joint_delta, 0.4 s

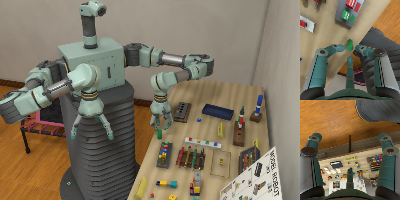R joints 98 36 -72 113 -128 138 117, 425 -157 215, 0 0 -100, 0 100 0, 142, tips 0 -82 147, 71 41 147, -71 41 147. L joints 90 45 -89 131 -126 111 -26, 372 182 74, 0 0 -100, 26 -97 0, 33, tips 0 24 146, 21 -12 146, -21 -12 146. Torso joints 263. Base. Camera 1360 -450 944, -73 43 -53, 50 87 1

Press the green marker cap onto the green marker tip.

L473504485507469480513501t500500500i500500500m500500500 B500500500
